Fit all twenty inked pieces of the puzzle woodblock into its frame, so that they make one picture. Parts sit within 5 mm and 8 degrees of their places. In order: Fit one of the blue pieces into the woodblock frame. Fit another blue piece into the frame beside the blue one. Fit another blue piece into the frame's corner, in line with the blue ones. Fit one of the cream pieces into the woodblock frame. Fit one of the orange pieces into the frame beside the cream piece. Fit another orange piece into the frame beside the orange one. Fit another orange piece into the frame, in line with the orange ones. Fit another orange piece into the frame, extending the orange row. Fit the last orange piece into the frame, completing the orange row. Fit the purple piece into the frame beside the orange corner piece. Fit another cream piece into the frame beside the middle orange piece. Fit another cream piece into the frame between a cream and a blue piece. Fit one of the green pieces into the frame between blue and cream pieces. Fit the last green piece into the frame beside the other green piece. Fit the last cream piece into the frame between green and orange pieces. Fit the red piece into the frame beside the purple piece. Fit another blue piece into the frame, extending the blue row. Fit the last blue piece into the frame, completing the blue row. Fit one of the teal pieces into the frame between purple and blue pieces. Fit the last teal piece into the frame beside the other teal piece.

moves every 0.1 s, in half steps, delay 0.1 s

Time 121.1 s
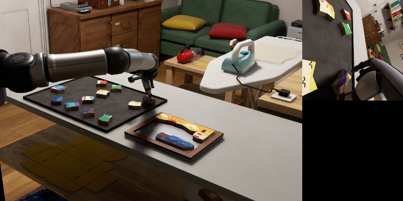C523 R501660642520598504479500598037t512505605i513572605m505536562r491533555e472594553

Rt501503500i500495500
Rt501503500i500495500
Rt500504500i500495500
Rt500501500i500499500
Rt500505500i501495500m500500499r500500499
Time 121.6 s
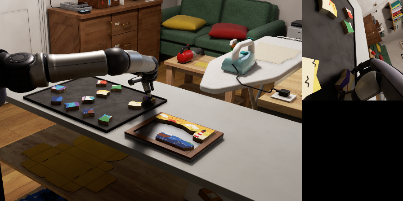C523 R501662642520598504479500598030t513508605i513566606m505536562r491533555e472595553

Rt500510499i501490498m500500497r500500498
Rt500512499i501489498r500500497
Rt501513499i501488498m500500497
R498494499m500500497r500500498
R498480499r500500498
R498464495m500500497r500500498
R500446480500496500500
